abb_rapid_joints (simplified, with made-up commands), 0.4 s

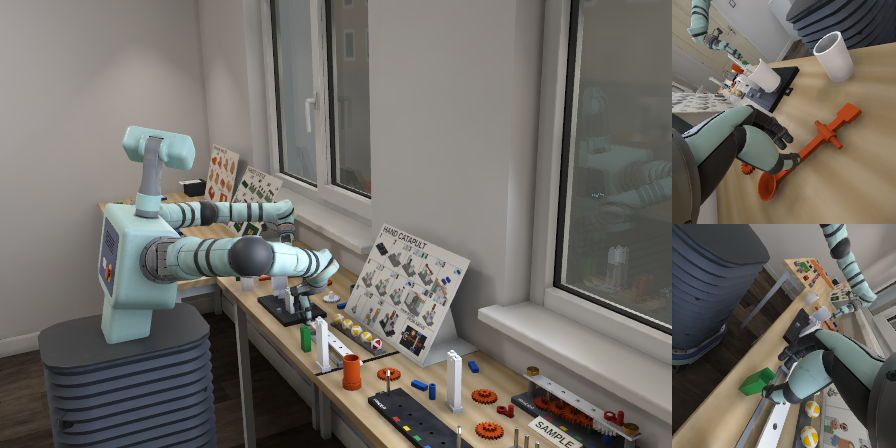R joints 94 99 -95 119 149 -58 -57, 411 -278 96, 0 0 -100, 1 100 0, 40, tips 13 13 105, 17 66 106, 3 65 105. L joints 75 55 -57 56 152 -107 -61, 585 268 46, 0 -1 -100, 31 95 -1, 16, tips 13 -25 104, 18 -53 105, 3 -53 105. Torso joints 168. Base. Camera -231 -1771 816, 43 86 -27, 89 -46 -3
T_ROB_R: MoveAbsJ [93.9,98.9,-95.4,118.6,149.2,-57.8,-56.8], v10, fine, tool0;
T_ROB_R: g_MoveTo 39.9;
T_ROB_R: Set_thumb [12.9,13.0,104.7];
T_ROB_R: Set_index [17.4,65.9,105.6];
T_ROB_R: Set_middle [3.1,65.2,105.1];
T_ROB_L: MoveAbsJ [75.3,54.7,-57.1,56.1,151.7,-107.1,-60.7], v10, fine, tool0;
T_ROB_L: g_MoveTo 15.6;
T_ROB_L: Set_thumb [12.6,-25.1,104.2];
T_ROB_L: Set_index [17.6,-53.1,105.0];
T_ROB_L: Set_middle [3.2,-53.5,105.1];
Set_torso [168.1];
Set_base [0.0,0.0,0.0];

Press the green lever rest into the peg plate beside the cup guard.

T_ROB_R: MoveAbsJ [93.5,98.8,-95.6,118.7,148.8,-57.2,-57.0], v10, fine, tool0;
T_ROB_R: g_MoveTo 40.2;
T_ROB_R: Set_thumb [13.0,13.4,104.7];
T_ROB_R: Set_index [17.4,66.0,105.6];
T_ROB_R: Set_middle [3.2,66.0,105.9];
T_ROB_L: MoveAbsJ [74.6,54.3,-56.4,56.1,150.3,-106.7,-60.8], v20, fine, tool0;
T_ROB_L: g_MoveTo 16.3;
T_ROB_L: Set_thumb [12.4,-24.9,104.2];
T_ROB_L: Set_index [17.5,-53.8,105.0];
T_ROB_L: Set_middle [3.4,-54.1,105.4];
